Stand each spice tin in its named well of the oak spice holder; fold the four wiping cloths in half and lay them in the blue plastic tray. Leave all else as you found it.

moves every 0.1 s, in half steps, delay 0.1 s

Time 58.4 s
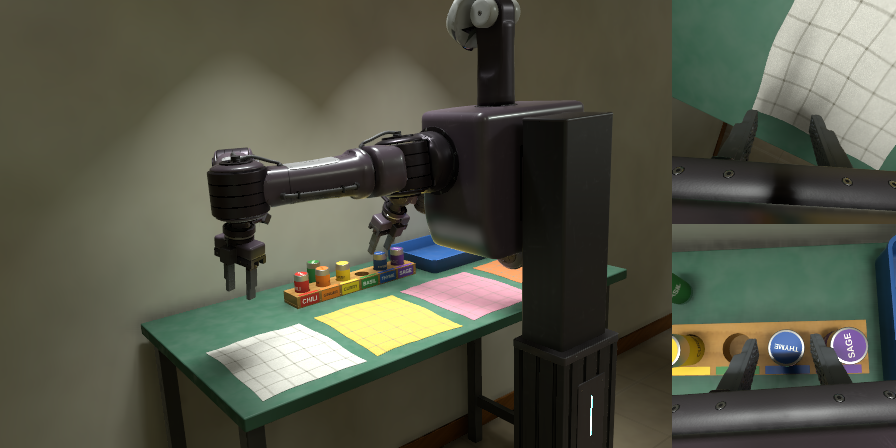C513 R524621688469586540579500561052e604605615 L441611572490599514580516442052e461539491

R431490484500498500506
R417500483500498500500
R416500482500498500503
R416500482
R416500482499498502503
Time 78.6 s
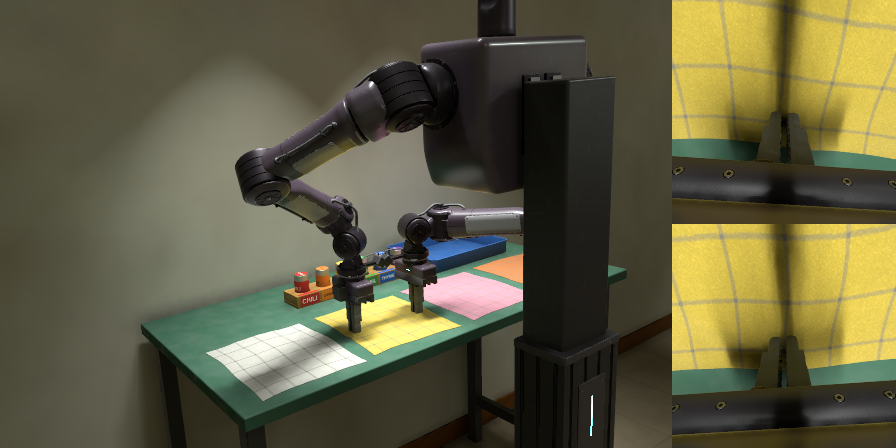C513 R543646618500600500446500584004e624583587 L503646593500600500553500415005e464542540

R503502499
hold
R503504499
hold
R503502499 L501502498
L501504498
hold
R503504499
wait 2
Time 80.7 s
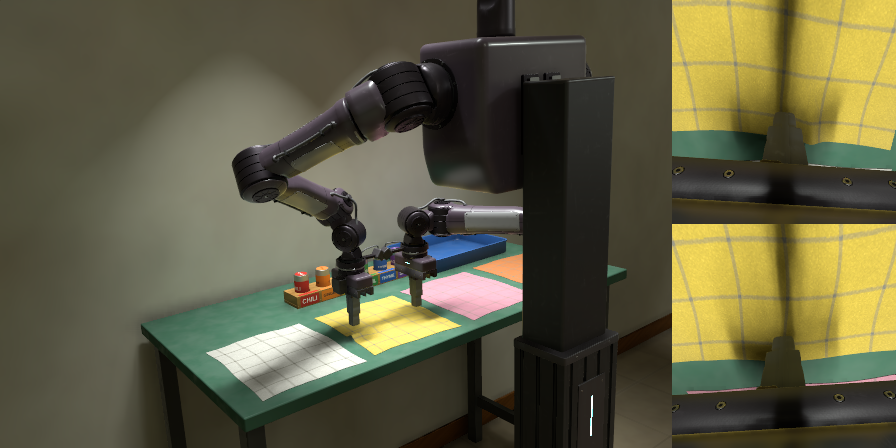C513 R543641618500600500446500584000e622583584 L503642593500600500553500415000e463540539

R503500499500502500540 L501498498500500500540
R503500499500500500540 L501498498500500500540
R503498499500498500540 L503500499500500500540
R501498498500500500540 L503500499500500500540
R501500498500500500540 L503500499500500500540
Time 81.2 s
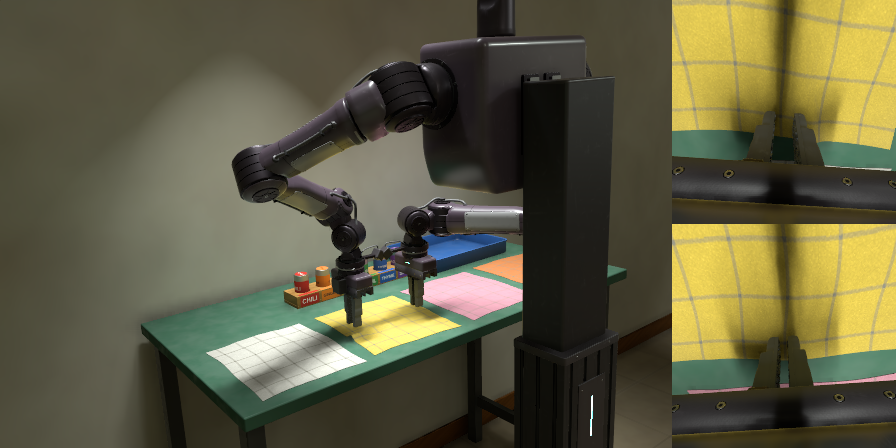C513 R543641618500600500446500584022e622583584 L503642593500600500553500415032e463540539

R503500499500500500540 L501498498499500502540
R503500499500500500540 L501498498501500503540
R503500499500500500540 L503498499502500501535
R501498498500500500531
hold
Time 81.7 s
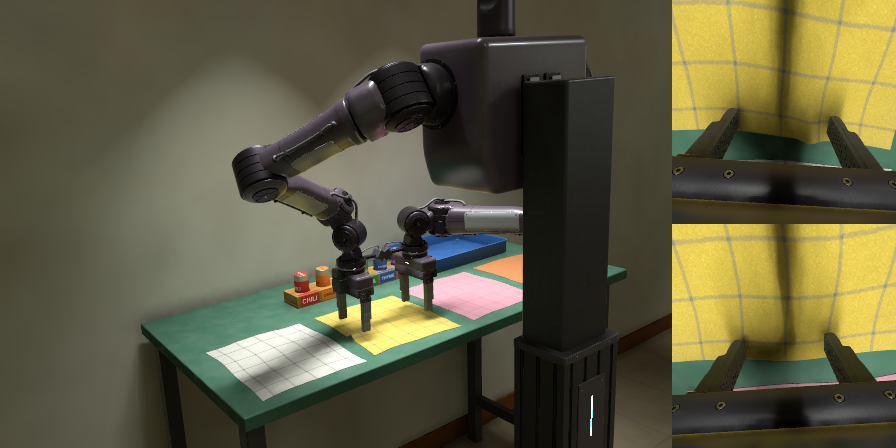C513 R543641618501600500446501584094e622583584 L503641593499600500553500415096e463540539

hold
R503500499
R503502499 L503502499
R503504499 L503504499
R503504499 L503504499
R503504499 L501504498
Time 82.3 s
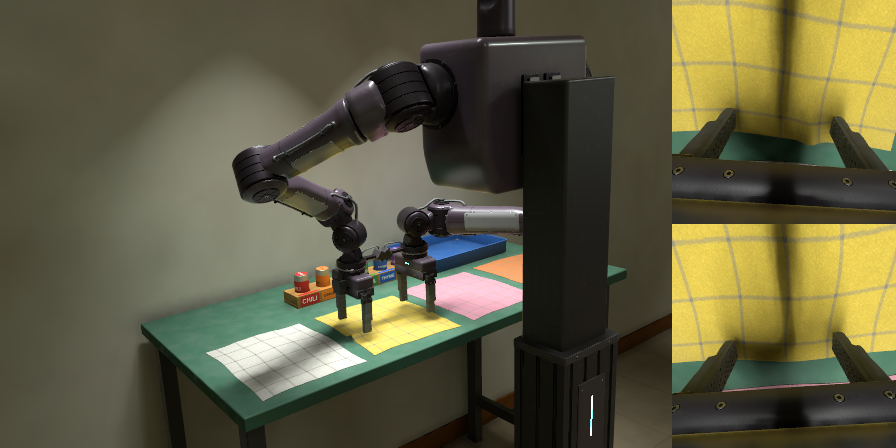C513 R543642618501600500446501584096e622583584 L503642593500600500553500415096e463540539

R503506499 L501504498
R501506498 L501504498
R500504500 L503504499
R502504501 L503506499
R503504499
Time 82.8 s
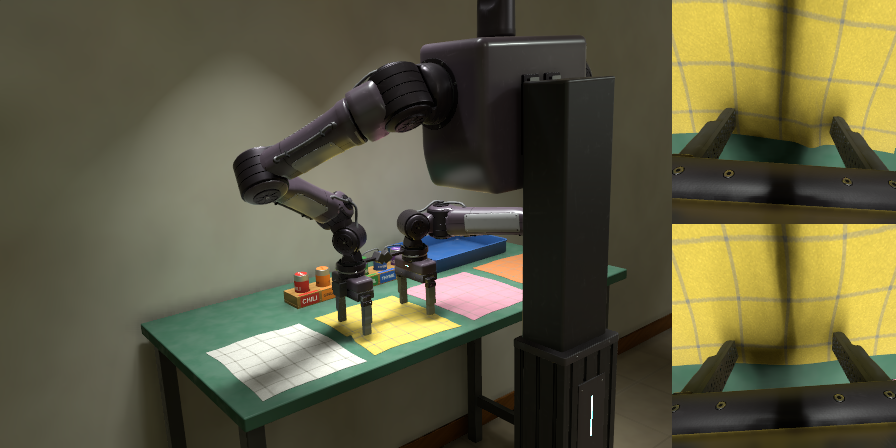C513 R543644618501600500446501584096e623583586 L503644593500600500553500415096e463541539

R503504499 L502504501
R503502499
hold
hold
R501500498 L501500498
R501502498 L501502498
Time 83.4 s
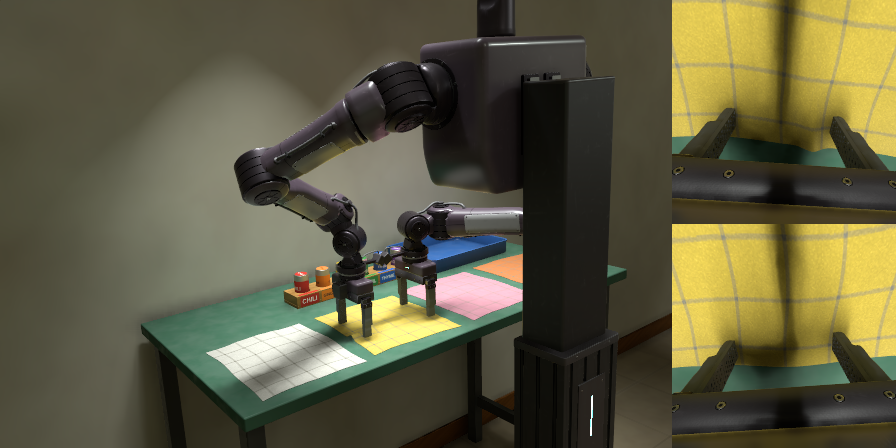C513 R543645618501600500446501584096e623583586 L503645593500600500553500415096e464541540

R503504499 L501506498
L503506499
L503506499
R501502498 L504504498
L504506498
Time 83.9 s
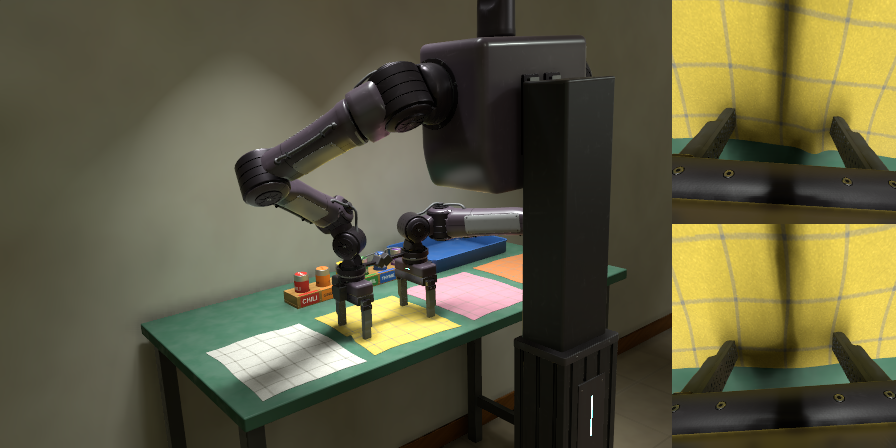C513 R543645618501600500446500584096e623583587 L503646593500600500553500415095e464542540

R502502501
R503502499501500503494 L503504499500500500494
R503502499
R503504499500500500500
hold
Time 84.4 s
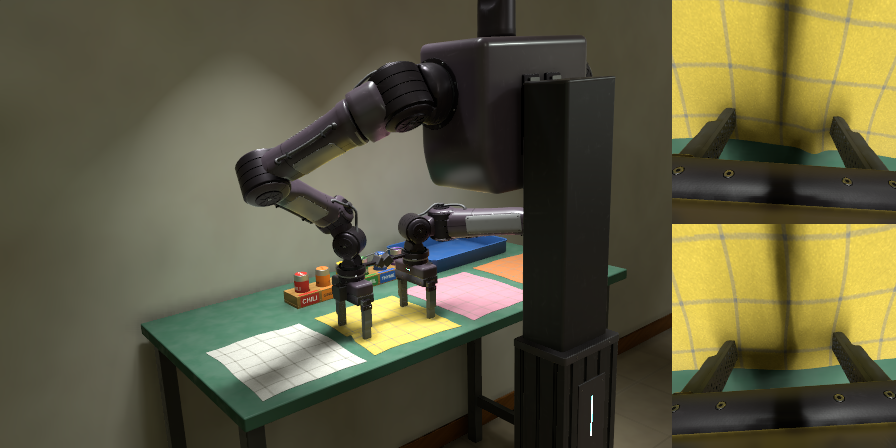C513 R543646618500600500446500584096e623583587 L503646593499600500553500415096e464542540

hold
L504506498
R503504499500500500494 L504504498500500500494
hold
hold
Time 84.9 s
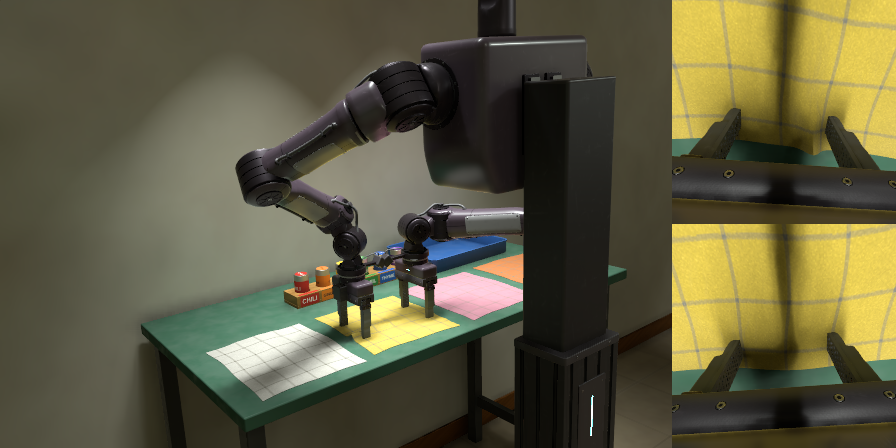C513 R543646618500600500446500584085e623583587 L503646593499600500553500415085e464542540

hold
R503504499500500500493 L503504499500500500494
hold
L503504499501500498497
hold
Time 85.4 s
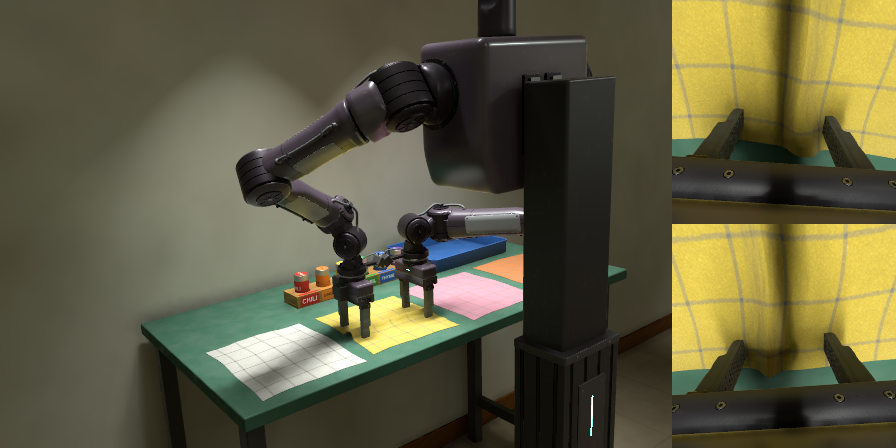C513 R543646618500600500446500584079e623583587 L503646593499600500553500415077e464542540

R503504499500500500494 L501504498500500500496
hold
L501504498500500500497
hold
R503504499500500500494 L501504498500500500495
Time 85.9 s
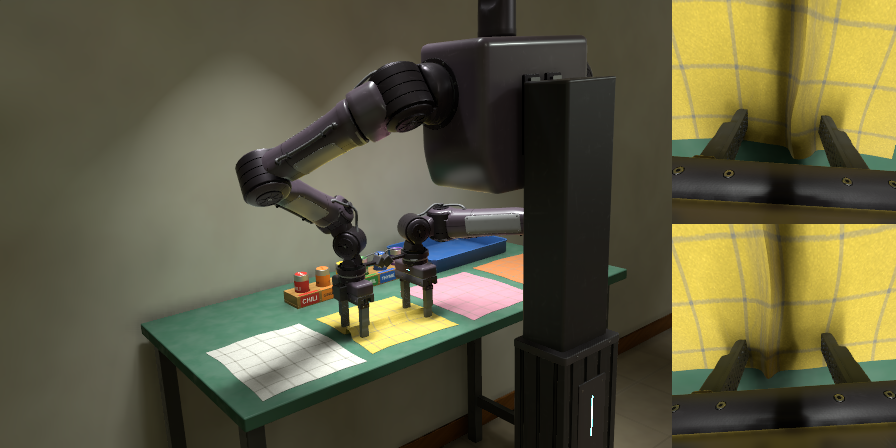C513 R543646618500600500446500584073e623583587 L503646593500600500553500415071e464542540

hold
hold
hold
R503504499500500500494 L501502498500500500494
hold
R503504499500500500497 L501504498
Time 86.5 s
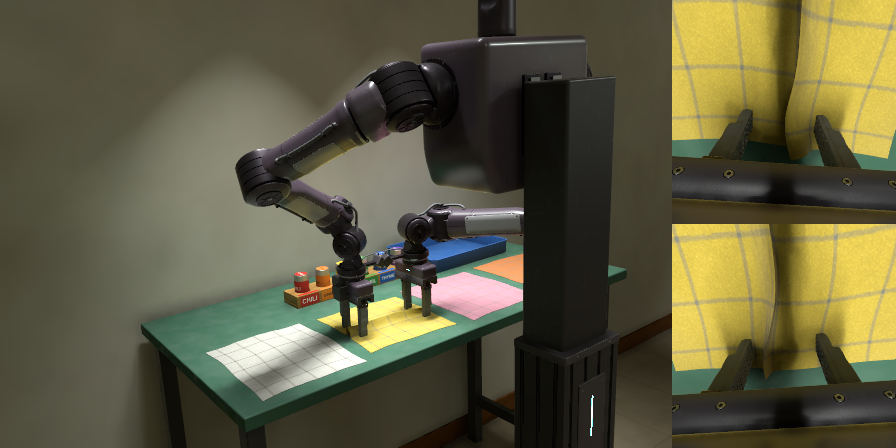C513 R543646618500600500446500584062e623583587 L503646593500600500553500415062e464542540

hold
R503504499500500500496 L502504497500500500494
hold
R503506499500500500497 L501504498500500500497
hold
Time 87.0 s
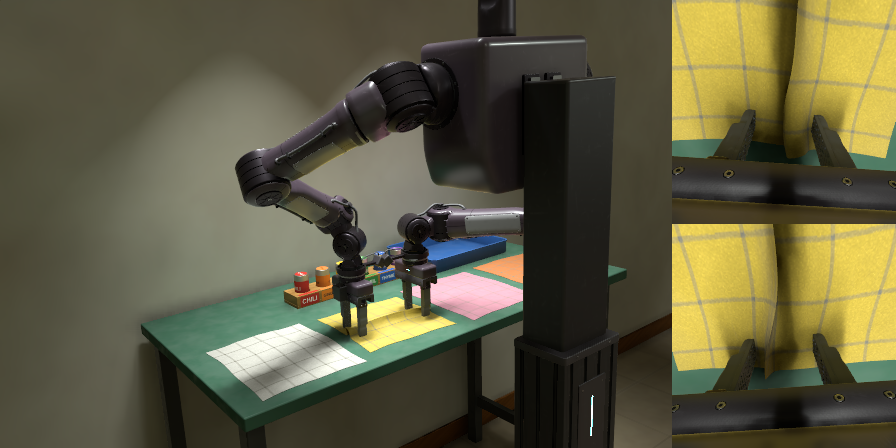C513 R543646618500600500446500584054e623583587 L503646593500600500553500415054e464542540

R503504499500500500496 L501504498500500500496
hold
R502504501499500502497
hold
R503504499500500500496 L501502498500498500493
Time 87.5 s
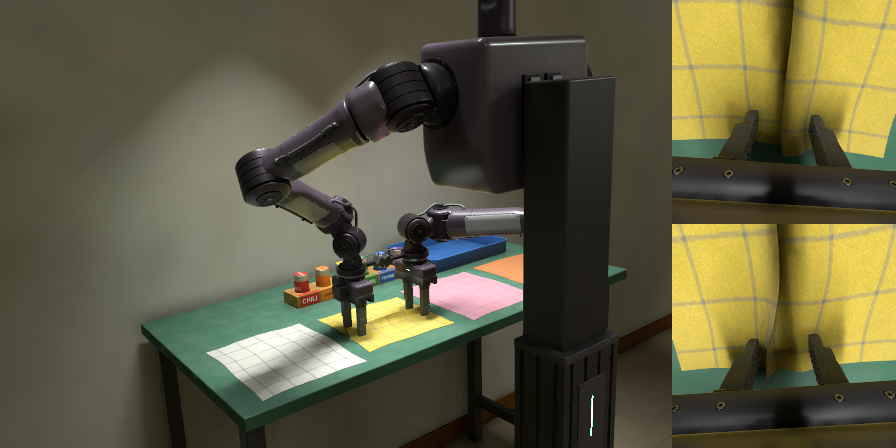C513 R543646618500600500446500584048e623583587 L503646593500600500553500415051e464542540

L501504498
hold
hold
R503500499 L501498498
hold
R501500498 L502500501
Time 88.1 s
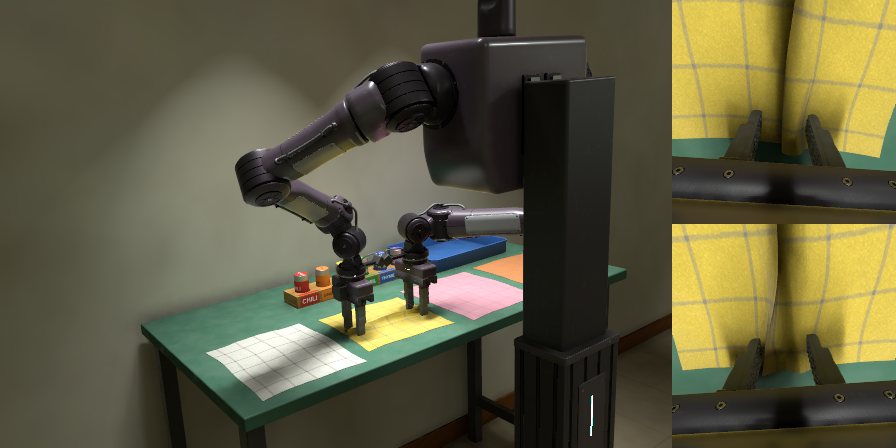C513 R543646618500600500446500584044e623583587 L503646593500600500553500415043e464542540

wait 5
R503502499 L503502499
hold
L503502499
R503504499500500500494 L503502499500500500495
L503504499
hold
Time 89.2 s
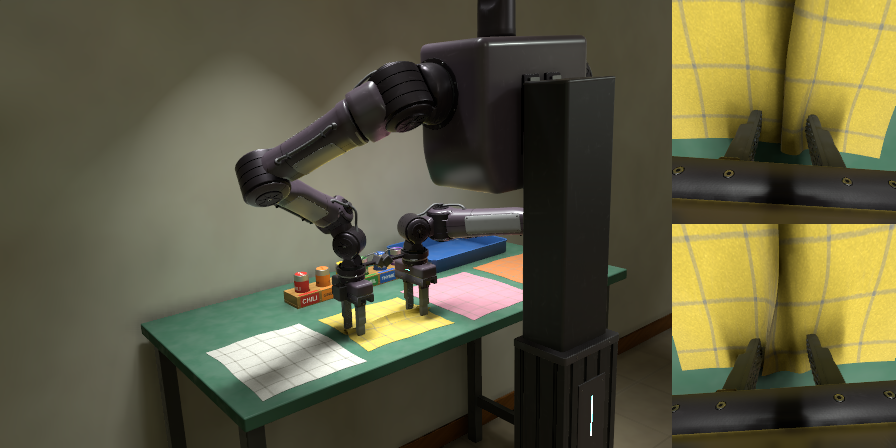C513 R543646618500600500446500584044e623583587 L503646593500600500554500416039e464542540

hold
hold
R503502499
R503502499500500500494 L501502498500500500494
hold
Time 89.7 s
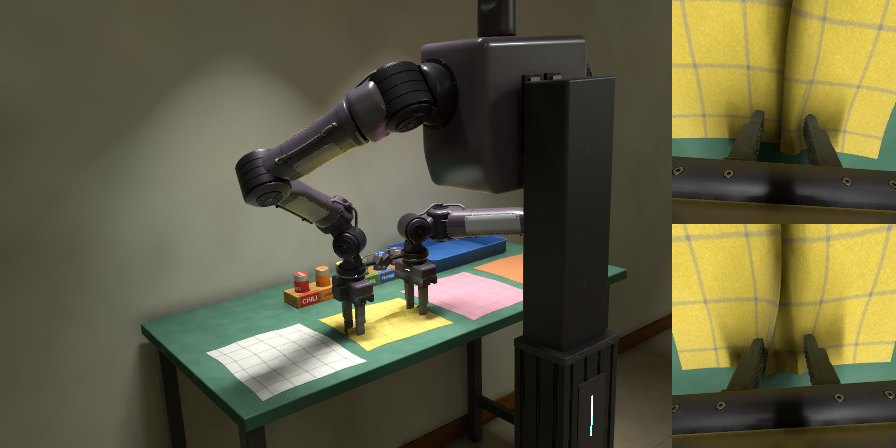C513 R543646618500600500446500584033e623583587 L503646593500600500553500416033e464542540

L501504498
hold
R503504499500500500494 L501504498500500500494
hold
hold
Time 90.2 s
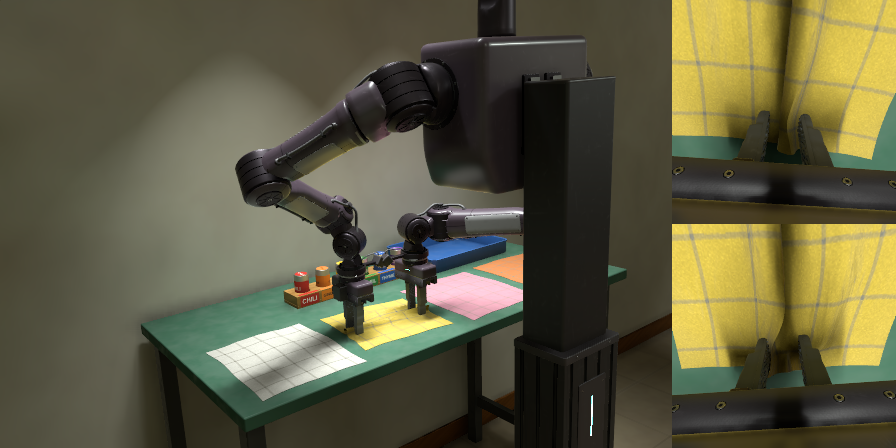C513 R543646618500600500446500584028e623583588 L503646593500600500553500415028e464542540

R502502501
R502502501500502500494 L501504498500500500494
hold
R503502499500500500497
R503504499500500500490
R503504499500500500497 L501502498500500500493
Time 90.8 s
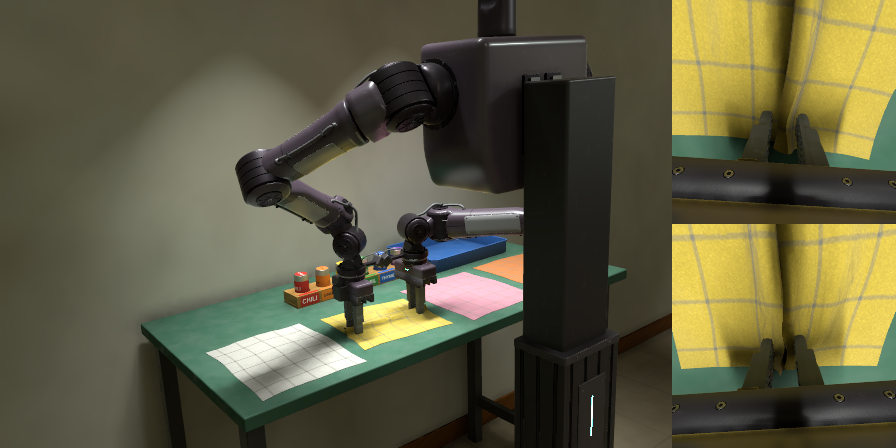C513 R543646618500600500446500584013e623583588 L503646593500600500553500415023e464542540

R504502501
R504502501500500500497 L500504500500500500494
hold
R503504499
hold
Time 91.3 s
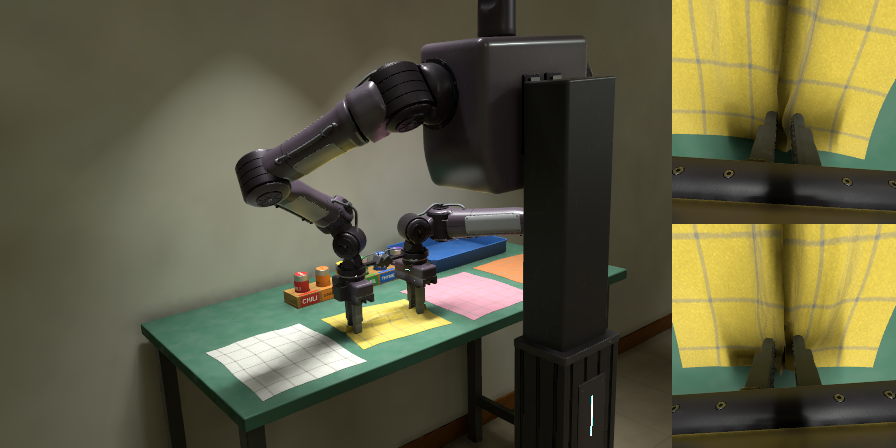C513 R543646618500600500446500584016e623583588 L503646593500600500553500415014e464542540

hold
L500502500
R503504502500500500497 L500502500502500501494
R503504502500500500504
L500504500
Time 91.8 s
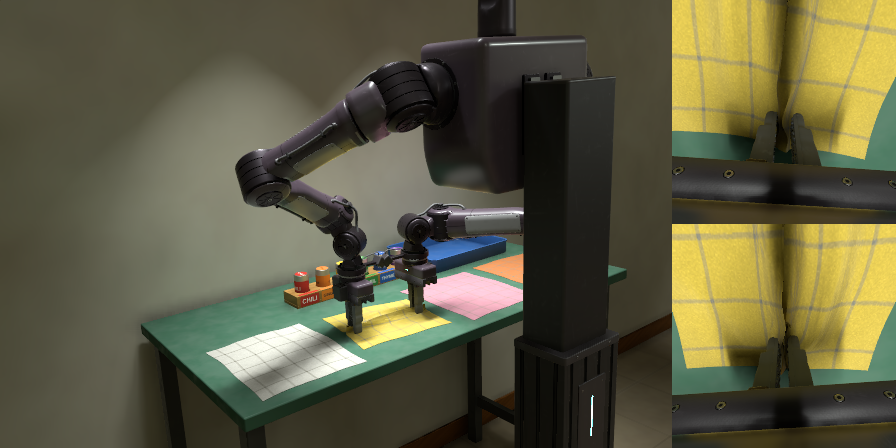C513 R543646618500600500446500584006e623583588 L503646593500600500553500415014e464542540

R504502501
R504502501500502500490 L499504502500500500494
R503504499 L499502502500500500494
L499504502500500500495
hold
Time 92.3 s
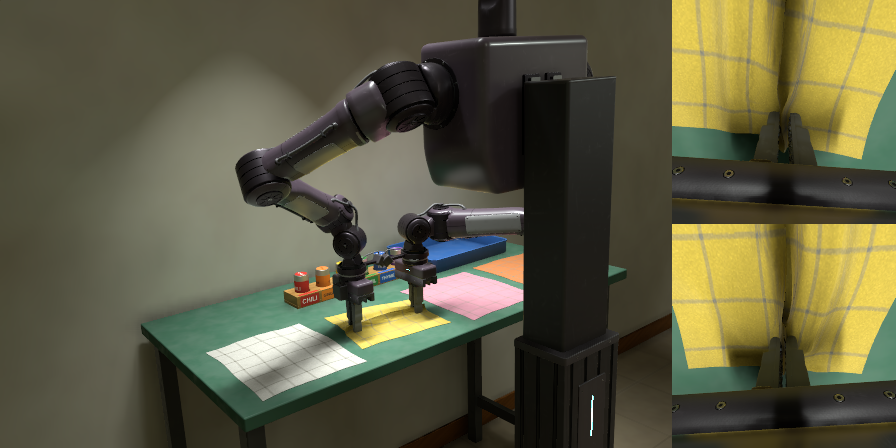C513 R543646618500600500446500584003e624583588 L504645593501600500553499415007e464542540

L497506498
L497504498501498503500
hold
hold
R502502501 L494504498499500502490
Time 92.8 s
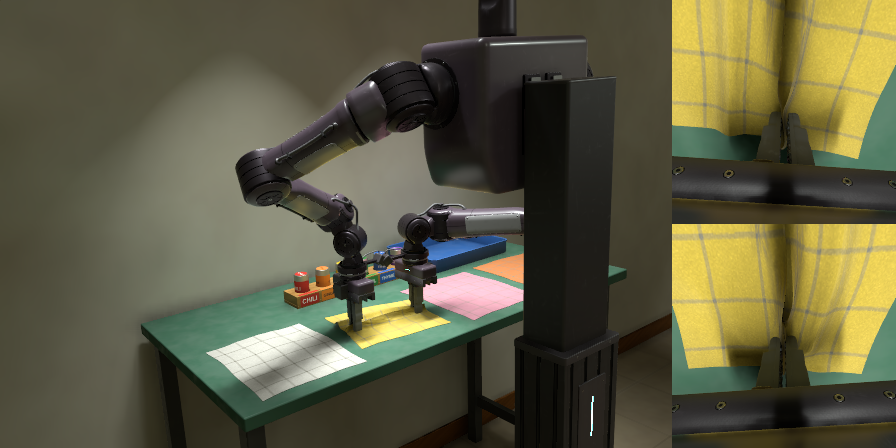C513 R543646618500600500446500584003e623583588 L504645593500600500553500415006e464542540

L494502498
L496502499
R503504499500500500500
L498502499502500501500
hold
hold
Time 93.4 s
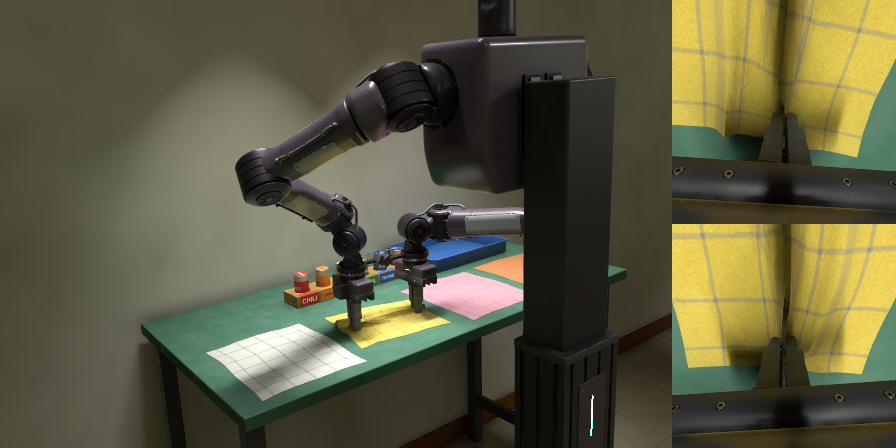C513 R543646618500600500446500584003e623583588 L503645593501600500553500415002e464542539

hold
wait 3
Re506500492
hold
Re510500492
hold
